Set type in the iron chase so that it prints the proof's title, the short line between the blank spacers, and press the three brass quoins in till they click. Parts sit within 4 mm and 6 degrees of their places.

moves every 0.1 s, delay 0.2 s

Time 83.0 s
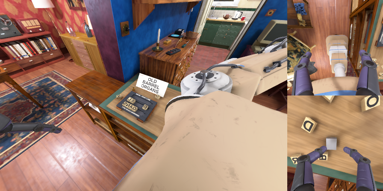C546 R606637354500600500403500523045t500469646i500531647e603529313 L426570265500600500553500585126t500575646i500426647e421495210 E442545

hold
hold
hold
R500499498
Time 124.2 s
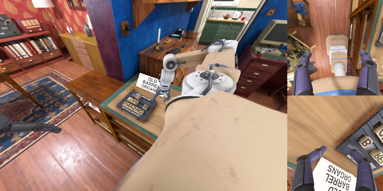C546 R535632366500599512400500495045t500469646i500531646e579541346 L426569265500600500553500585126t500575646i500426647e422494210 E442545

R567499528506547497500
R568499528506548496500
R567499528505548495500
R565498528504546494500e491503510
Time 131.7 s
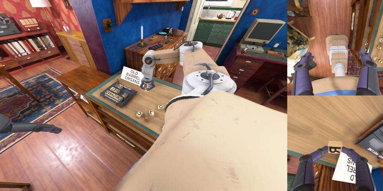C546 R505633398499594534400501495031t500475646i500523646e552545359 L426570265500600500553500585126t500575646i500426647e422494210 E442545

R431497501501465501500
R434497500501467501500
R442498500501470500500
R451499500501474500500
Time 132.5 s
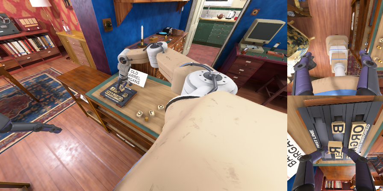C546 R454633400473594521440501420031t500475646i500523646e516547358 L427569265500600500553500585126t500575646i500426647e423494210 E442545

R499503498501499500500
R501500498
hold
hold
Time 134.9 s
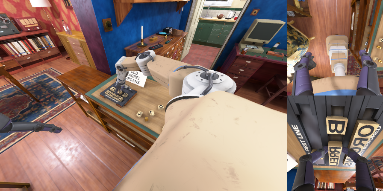C546 R449643401471594518447500415031t500475646i500523646e507554353 L427569265500600500553500585126t500575646i500426647e423494210 E442545

Rt500498500i500502500
Rt500496500i500504500
R501499498
R501497498
R501492497i500503501
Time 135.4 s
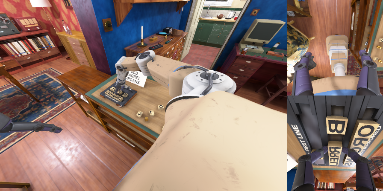C546 R449643401471594518447500415035t500473645i500524645e506554353 L426569265500600500553500585126t500575646i500426647e423494210 E442545

R502486496t500498500i500506501
R509477494500501500500
R517473491
R528477486500502500500
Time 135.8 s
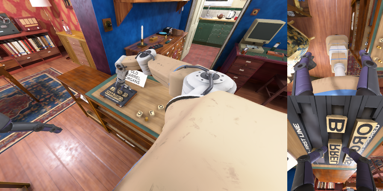C546 R449641400471594518447500415040t500471645i500528646e508552354 L427569265500600500553500585126t500575646i500426647e423494210 E442545

R537486481499502499500t500499500
R549493476499503499500e550491509
R558497472499504498500
R565499469498504498500
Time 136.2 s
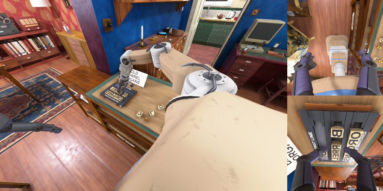C546 R459633396472594519445501417045t500469645i500531646e525547359 L427569265500600500553500585126t500575646i500426647e423494210 E442545

R569499468498504498500
R571499467498504499500
R571500466498505498500
R571500466498505498500
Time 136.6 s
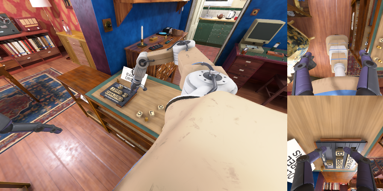C546 R484633384475595520440501420045t500469645i500531646e551544359 L426570265500600500553500585126t500575646i500426647e422495210 E442545

R570500466498504498500
R571499466497504498500e559493459
R569499467498504498500e555494452
R568500468498505498500e549492447
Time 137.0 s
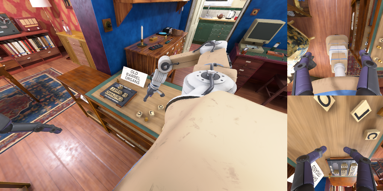C546 R513633371478596520435501424045t500469645i500531646e577542348 L426570265500600500553500585126t500575646i500426647e422495210 E442545

R566499469498505498500e544489441
R559499472498504499500
R549501476499503499500
R539509482499502499500
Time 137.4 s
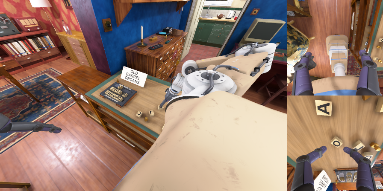C546 R541633358482597519430501429045t500469645i500531646e598538326 L426569265500600500553500585126t500575646i500426647e422494210 E442545

R527515487499502499500
R515515492e504510489
R507511496
R502505498
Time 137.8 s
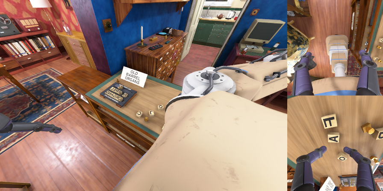C546 R557637350483597518428500431045t500469645i500531646e605537310 L426570265500600500553500585126t500575646i500426647e422495211 E442545

R501501498
hold
hold
hold
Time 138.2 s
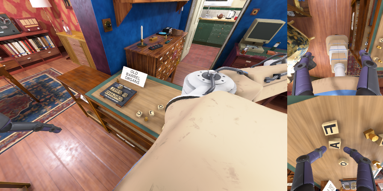C546 R559640349484597518427500431045t500469645i500531646e606539308 L426569265500600500553500585126t500575646i500426647e422494210 E442545

hold
R500498500
R499499500
R499499500
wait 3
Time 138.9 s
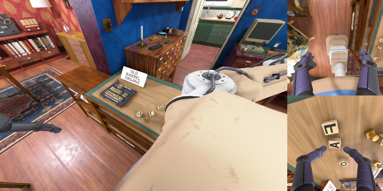C546 R559640350484597518427500431045t500469645i500531646e605539309 L426569265500600500553500585126t500575646i500426647e422494210 E442545

R501505499t500501500i500497499
R501511500t500506499i500490498
R501512500t500502500i500496500
R500509499t500506499i500491498
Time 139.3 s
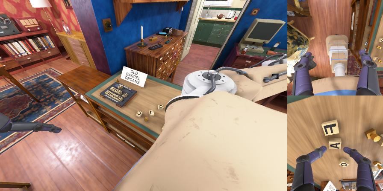C546 R559641350484597518427500431043t500469645i500529646e605539309 L426569265500600500553500585126t500575646i500426647e422494210 E442545

R500505498t500503501i500502501
Rt500498501i500502501
Rt500503500i500495500
R500499499t500509497i500485496
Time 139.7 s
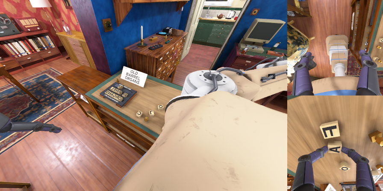C546 R559645350484597518427500431035t500474646i500525646e605542311 L426569265500600500553500585126t500575646i500426647e422494210 E442545

Rt500513496i500480494
Ri500483494
R500498499t500513496i500482494
R500493499
R500486499
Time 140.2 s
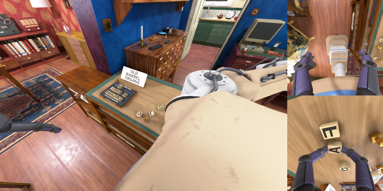C546 R559645350484597518427500431031t500475645i500522646e605542311 L426569265500600500553500585126t500575646i500426647e422494210 E442545

R496475500
R490468503500499500500
R481472507500498500500e494491515
R470480512500498500500
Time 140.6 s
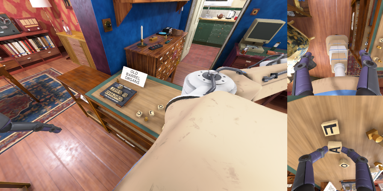C546 R558640350484597518427500431031t500475645i500522646e605539310 L426569265500600500553500585126t500575646i500426647e422494210 E442545

R458489519500497500500
R448496523500496500500
R439498526500496500500
R434498527500496500500
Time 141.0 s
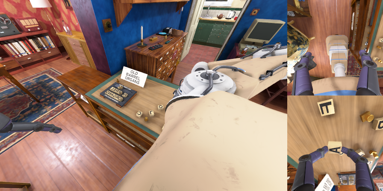C546 R547632356483597517429500429031t500475645i500522646e600537321 L426570265500600500553500585126t500575646i500426647e422495211 E442545

R433498527501496500500
R433498527501495501500
R432497528501495501500
R432497529500495500500
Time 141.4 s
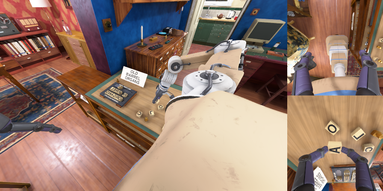C546 R521632367483597516434500425031t500475645i500522646e581541345 L426570265500600500553500585126t500575646i500426647e422495210 E442545

R433498528500496500500e433505524
R433498528501496500500e430503517
R434497528502495500500e430503510
R438498526501495500500e432503502
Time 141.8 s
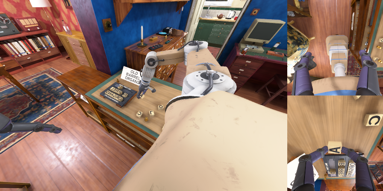C546 R493633379481597514439499421031t500475645i500522646e555545358 L426570265500600500553500585126t500575646i500426647e422494210 E442545

R445498523501496501500
R453499520501497501500
R465504515
R475509511502498500500
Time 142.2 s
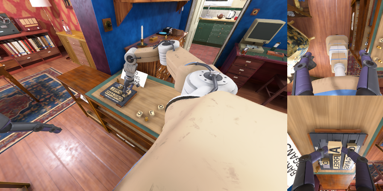C546 R468632391480597513444500417031t500475645i500522646e528545360 L426569265500600500553500585126t500575646i500426647e423494210 E442545

R487511507
R495508503
R500504500
hold
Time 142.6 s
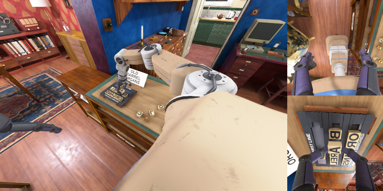C546 R456636396480597513446500416031t500475645i500522646e511548356 L427569265500600500553500585126t500575646i500426647e423494210 E442545

hold
hold
hold
hold
R502497497
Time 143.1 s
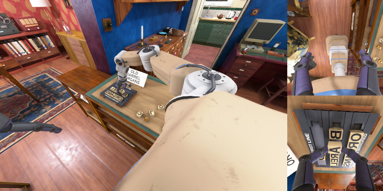C546 R455637397480597514446501416031t500475645i500522646e510549355 L427569265500600500553500585126t500575646i500426647e423494210 E442545

R502497496
hold
hold
hold
R500504498
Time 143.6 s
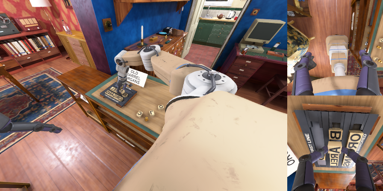C546 R456637396480597514446501416031t500475645i500522646e511549356 L427569265500600500553500585126t500575646i500426647e423494210 E442545

R500509497
R500511497
R500510497
R500507499
R499504499
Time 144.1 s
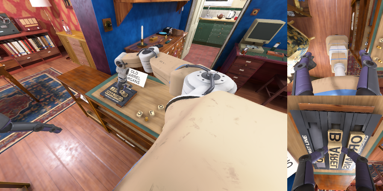C546 R455640396480597513446501416031t500475645i500522646e509551355 L427569265500600500553500585126t500575646i500426647e423494210 E442545

R500501499
hold
R501499498
hold
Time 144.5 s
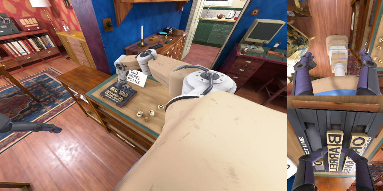C546 R455643396480597513446501416031t500475645i500522646e507553354 L427569265500600500553500585126t500575646i500426647e423494210 E442545

Rt500509498i500486496
Rt500503499i500495499
R501500498t500499500i500501500
Rt500497500i500503500
Ri500503500
R501499498
R501497497t500498500i500503501
